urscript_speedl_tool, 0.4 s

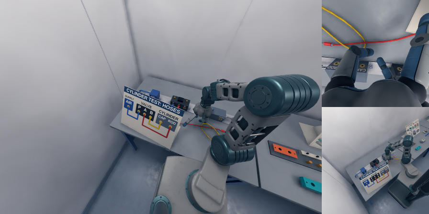R 266 653 391, 4 100 2, -48 0 88, 18, tips 0 -19 158, 124 0 138, 0 19 157, -125 0 138. Base. Camera 1545, 0 80 60, 100 0 0

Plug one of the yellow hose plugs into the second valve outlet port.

speedl(in_tool([-0.091, -0.236, 0.017, 0.04, 0.04, 1.08]), a=5)
rq_move(226)
set_thumb([0.000, 0.000, 0.000])
set_index([0.000, 0.000, 0.000])
set_middle([0.000, 0.000, 0.000])
set_ring([0.000, 0.000, 0.000])
set_base([0.000, 0.000, 0.000])
